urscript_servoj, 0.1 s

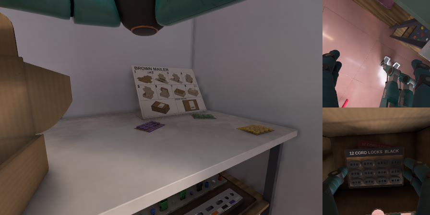R joints 120 13 -77 85 -101 93 14, 434 153 838, 21 -6 -98, -11 -99 3, 103, tips 0 -63 146, 12 58 147, -12 58 146. L joints 101 142 -78 137 -73 75 -41, 277 454 913, 7 3 -100, 50 -87 1, 126, tips 0 75 145, 12 -74 147, -12 -74 147. Torso joints 375. Base. Camera 176 -44 954, 86 -47 -18, -48 -88 0
servoj([2.0949, 0.2196, -1.3470, 1.4885, -1.7665, 1.6150, 0.2493]) # right
rq_move(47) # right
set_thumb([0.000, -0.063, 0.146]) # right
set_index([0.012, 0.058, 0.147]) # right
set_middle([-0.012, 0.058, 0.146]) # right
servoj([1.7691, 2.4860, -1.3645, 2.3920, -1.2677, 1.3123, -0.7226]) # left
rq_move(0) # left
set_thumb([0.000, 0.075, 0.145]) # left
set_index([0.012, -0.074, 0.147]) # left
set_middle([-0.012, -0.074, 0.147]) # left
set_torso([0.375])
set_base([0.000, 0.000, 0.0000])

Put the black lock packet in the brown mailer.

servoj([2.0712, 0.2125, -1.3687, 1.4863, -1.7896, 1.5921, 0.2527]) # right
rq_move(77) # right
set_thumb([0.000, -0.054, 0.147]) # right
set_index([0.012, 0.052, 0.148]) # right
set_middle([-0.012, 0.049, 0.147]) # right
